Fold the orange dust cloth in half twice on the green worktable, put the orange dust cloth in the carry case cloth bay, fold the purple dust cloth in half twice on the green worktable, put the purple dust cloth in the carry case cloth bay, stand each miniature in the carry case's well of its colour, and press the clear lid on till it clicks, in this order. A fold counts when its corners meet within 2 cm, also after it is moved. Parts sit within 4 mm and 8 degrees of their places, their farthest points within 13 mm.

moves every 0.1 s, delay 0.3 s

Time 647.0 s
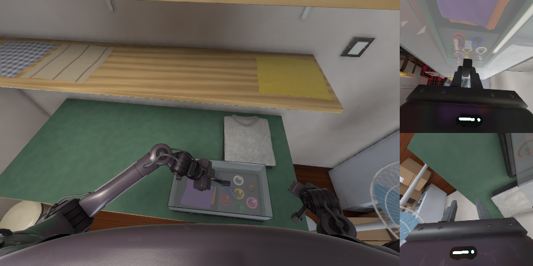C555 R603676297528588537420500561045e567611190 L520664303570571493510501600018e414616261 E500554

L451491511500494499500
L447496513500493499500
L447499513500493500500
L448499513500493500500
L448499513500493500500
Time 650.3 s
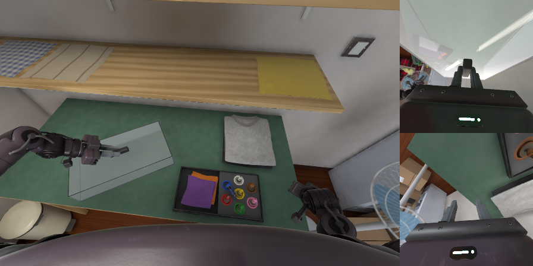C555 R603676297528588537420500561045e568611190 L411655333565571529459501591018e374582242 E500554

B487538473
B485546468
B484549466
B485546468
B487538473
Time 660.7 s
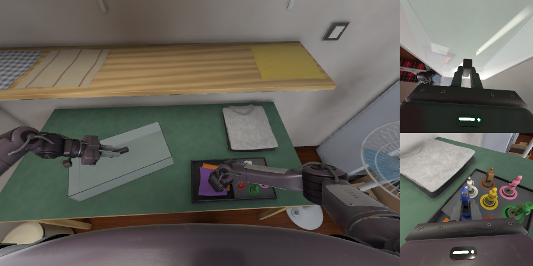C555 R551694331561559553566500425018e580606280 L411655332565571529459501591018e374581241 E500554

R501503499
R501506500
R501506499
R500505498
R498504496
R497503495
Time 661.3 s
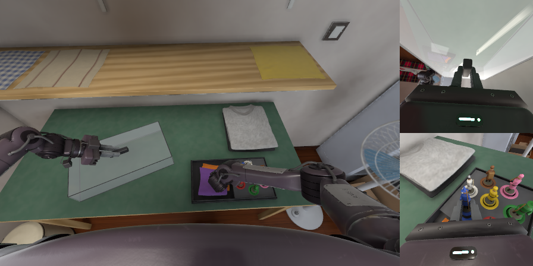C555 R551696331561559553566500425018e579606281 L411655332565571529459501591018e374581241 E500554

R497503495
R499503496
R500503497
hold
hold
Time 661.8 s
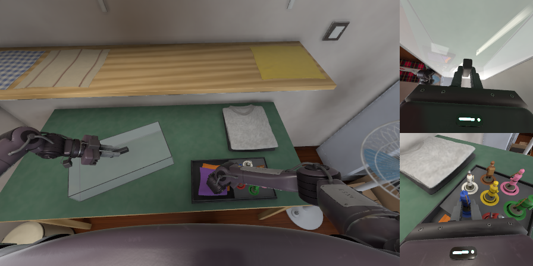C555 R550697330561558553566500425018e577607281 L411655332565571529459501591018e375581241 E500554

R502501499500500500513
hold
R502501499499500501500
hold
hold
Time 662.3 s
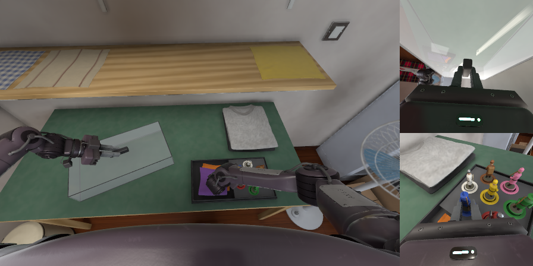C555 R549697330562558554566500425018e577607281 L411655332565571529459501591018e375581241 E500554

hold
hold
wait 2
R495493493497500503500
R489485488494500507500
R489476488493503513500
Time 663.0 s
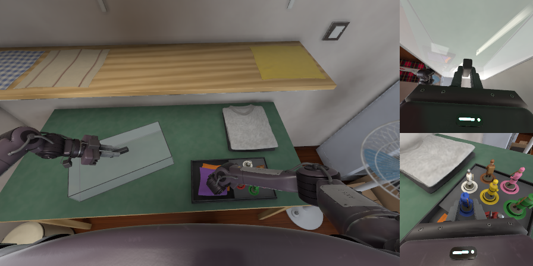C555 R550698330561559553566500425031e577607281 L411655332565571529459501591018e374581241 E500554

R492470492494506517500
R496468495494507517500
R497469497494508516500
R500471497495510516500
R502473495497514517500
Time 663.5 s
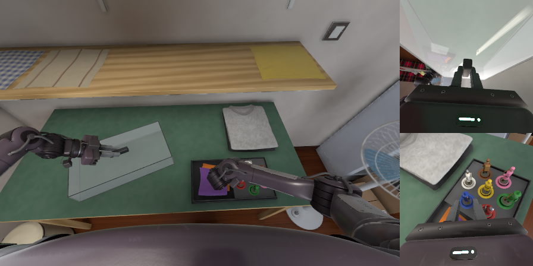C555 R544686326549576543561505421031e589611267 L411655332565571529459501591018e374581241 E500554

R508478493500518515500
R513487491503521512500
R514494491505522510500
R515498492506522509500
R516499492507522508500
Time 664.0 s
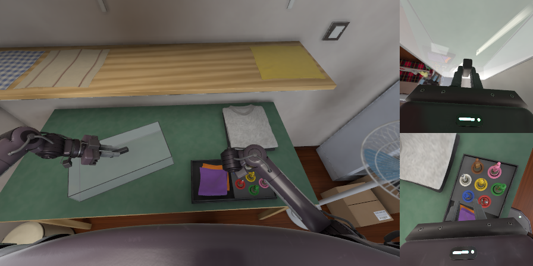C555 R545673324533590529540515409031e583621246 L411655332565571529459501591018e374581241 E500554

R516499491507523508500
R515499491507523508500
R516499491506523507500
R516499491506522507500
R516499491507522508500
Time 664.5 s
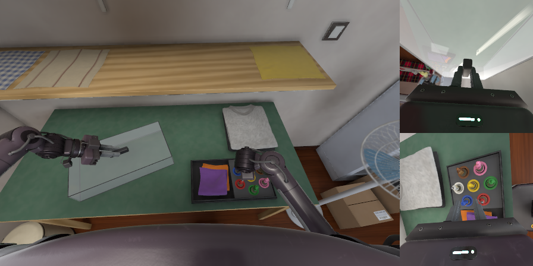C555 R553671320529592526495529404031e585621235 L411655332565571529459501591018e374581241 E500554

R517500491507523508500
R518500491506523507500
R518500491506522507500
R518500490506522507500
R519500490506523507500
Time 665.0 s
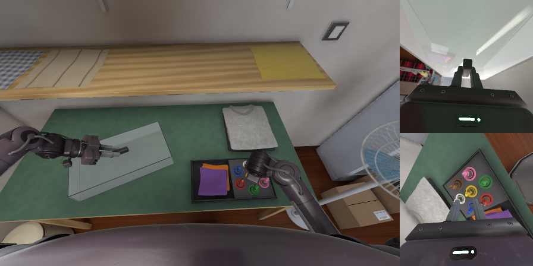C555 R562671316527593525451536421031e588619225 L411655332565571529459501591018e374581241 E500554

R519500490507523507500
R519500489507523507500
R520500489506522508500
R521501489506522508500
R521501489506523507500
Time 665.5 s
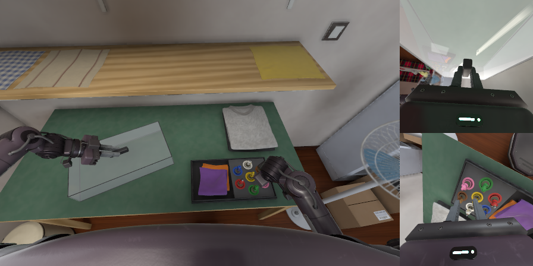C555 R571671311525594525418534454031e588617214 L411655332565571529459501591018e374581241 E500554

R521501489506523507500
R521502489506523507500
R522502489506522507500
R522501489507522507500
R522501488506523507500
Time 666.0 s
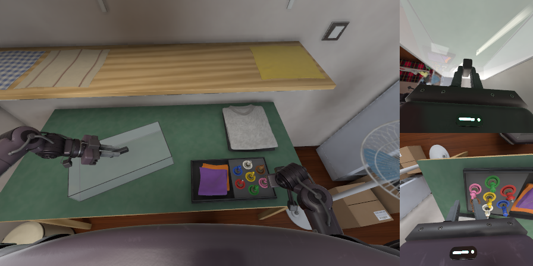C555 R582672306522594525403523498031e578616202 L411655332565571529459501591018e374581241 E500554

R523501488506523507500
R521502489506520507500
R517502491504516506500
R512501494503511504500
hold
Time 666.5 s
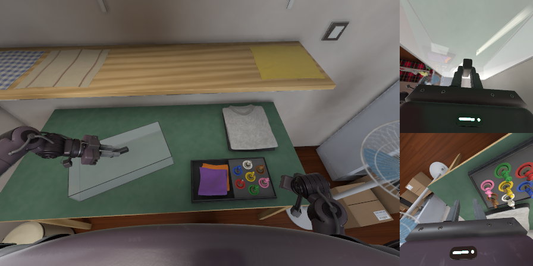C555 R594673300520594527410507542031e558618199 L411655332565571529459501591018e374581242 E500554

R503500498500501500500
hold
hold
R510499502 L514498498500501500500
R520499505 L529498496500502500500
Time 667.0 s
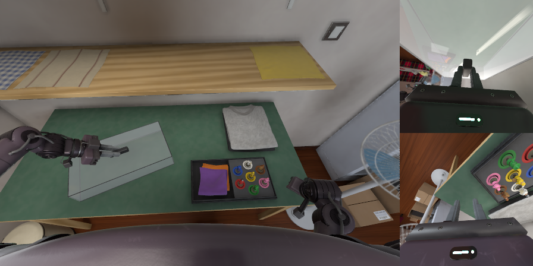C555 R599673297519594528418500557031e548619203 L411655332565571529459501591018e374582241 E500554

R529500507 L543498495501504500500
R534500508 L552497495501505500500
R531500507 L555497493500505499500
R523500504 L555497493501505499500
R512499501 L554498493501505499500
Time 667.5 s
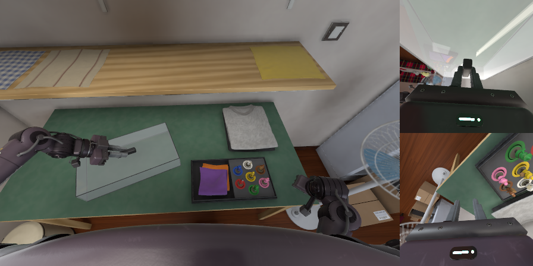C555 R609673300519594528418500557031e547624215 L425655331565571526462500593018e376585241 E500554

L553498493500504499500
R501499499 L553497493500504499500
L554497493500505499500
L554498494501505499500
L554498495501505499500
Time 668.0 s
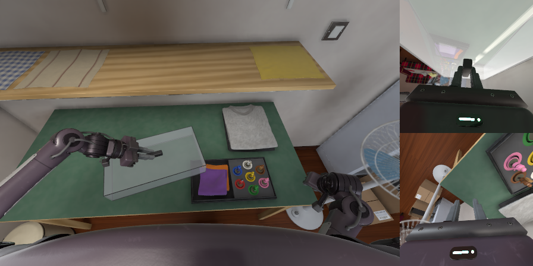C555 R616673302519594528418500557031e548625221 L455655328567571521470500595018e383596246 E500554

L554497494500505499500
L554497493500504499500
L553498493500504499500
L552498494500505499500
L553498494500505499500
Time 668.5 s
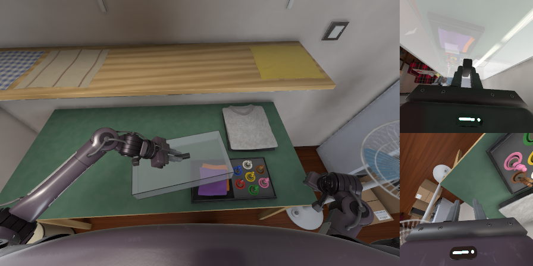C555 R616673302519594528418500557031e548625220 L481655326569571515478500598018e393605253 E500554

L553498493501504500500
L552498493501504500500
L552497494500505499500
L552497494500505499500
L549500494500504499500
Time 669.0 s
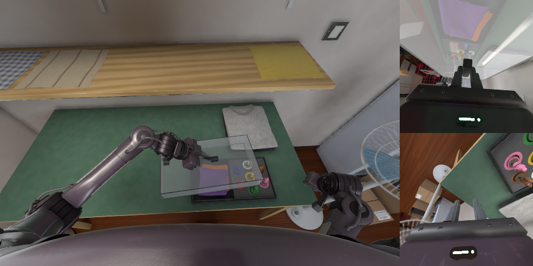C555 R616673302519594528418500557031e547625220 L511655323570571510487500599018e410613264 E500554

L533512495
L515524497500501499500
L502530498
L498530499
L497528499
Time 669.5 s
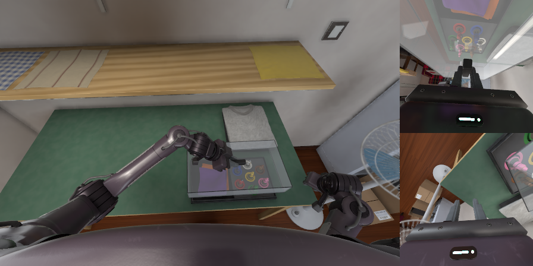C555 R616674302519594528418500557031e547625220 L538659320571571504495500600018e429616272 E500554

L498524499
L498513499
L498502499
L498498499
hold
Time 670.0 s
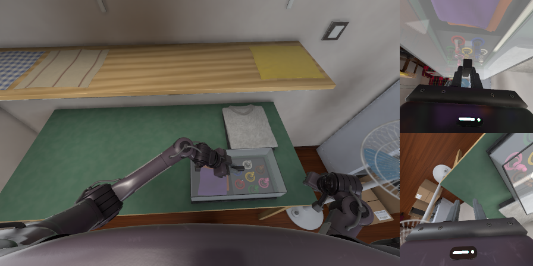C555 R616673302519594528418500557031e547625220 L539675320571570503495500600018e432617270 E500554

hold
hold
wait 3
R498497499 L497497499
hold
L497498499500500500500
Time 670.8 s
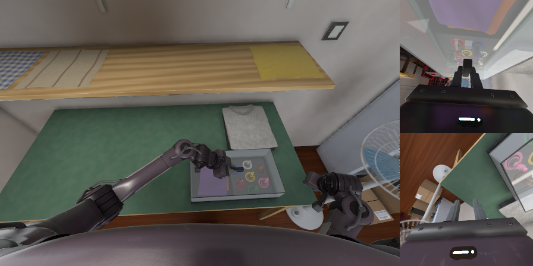C555 R616673302519594528418500557031e547625220 L538675320571571504495500600018e431617270 E500554

hold
hold
L499503499
L499507498
L499508498
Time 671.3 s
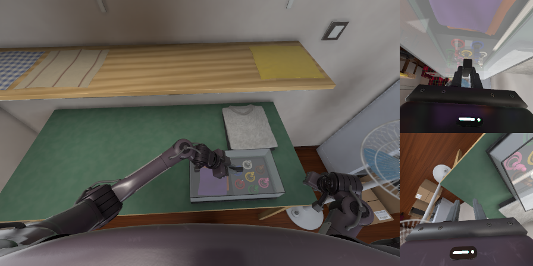C555 R616673302519594528418500557031e547625220 L538675320571571503495500600018e431617270 E500554

L499507498
L499508498
L499509498
L498513498
R499500500 L498517498
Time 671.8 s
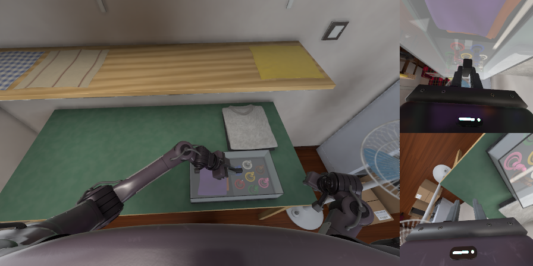C555 R616673302519594528418500557031e547625220 L538679320571571504495500600018e432617270 E500554

L498518498
hold
hold
L498511498
L498505498
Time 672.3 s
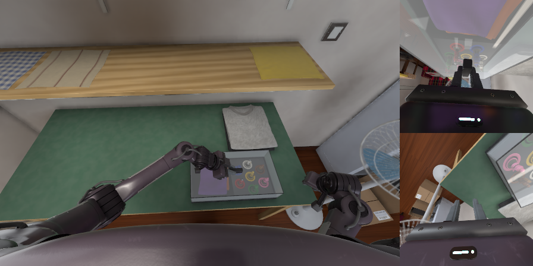C554 R616673303519594528418500557031e548625222 L539680322571570504495500600018e434618272 E500554

L498499498
L498494498
L498493498
hold
hold
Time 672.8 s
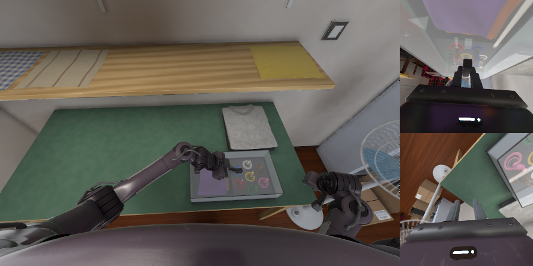C555 R615673302519594528418500557031e547625220 L538679321572570504495500600018e432618269 E500554

hold
hold
hold
L499499499
L499502499500500500524
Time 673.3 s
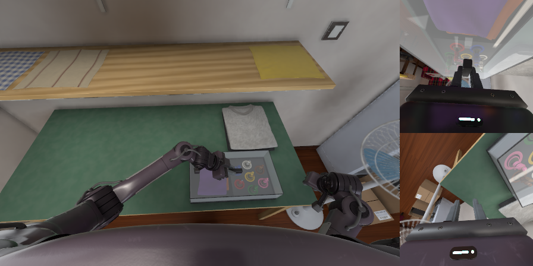C555 R615673302519594528418500557031e547625220 L538679320570571504495500600018e431618269 E500554

L499502498
L500501498
hold
hold
hold
L497499499
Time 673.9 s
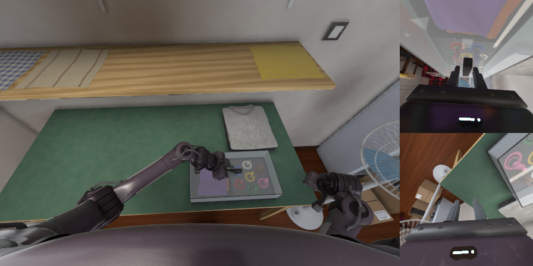C555 R615673302519594528418500557031e547625220 L538679320571570504495500600042e432618270 E500554

L494490499
L489481499
L481474498
L473470498
L465476499
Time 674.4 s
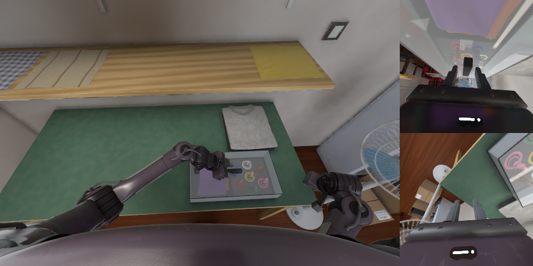C555 R615673302519594528418500557031e547625220 L537676320570571504495500600042e429617269 E500554

L461485499
L467490499
L476492499
L488496499
L496499499
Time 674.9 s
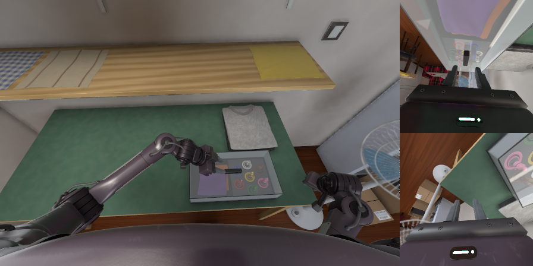C555 R616673302519594528418500557031e547625220 L520665320570571504495500600042e415614266 E500554

hold
hold
hold
hold
hold
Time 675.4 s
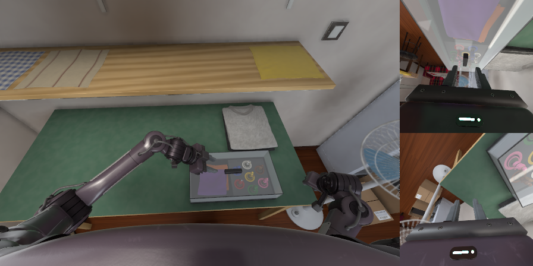C555 R615673302519594528418500557031e547625220 L515663320570571504495500600042e413614266 E500554

L500500499
hold
hold
L499500499
hold
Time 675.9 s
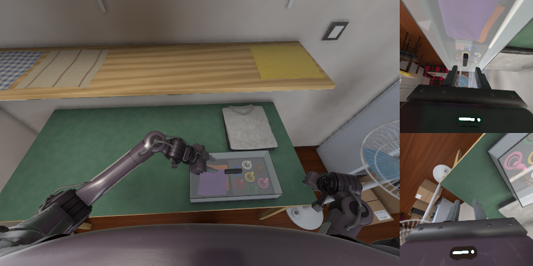C555 R616673302519594528418500557031e547625220 L516663320570571504495500600042e413614266 E500554

hold
hold
hold
hold
hold
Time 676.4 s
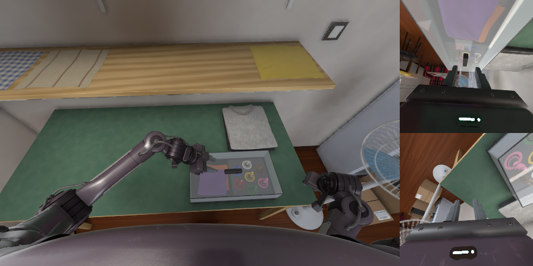C555 R615673302519594528418500557031e547625220 L516663320570571504495500600042e413614266 E500554

done
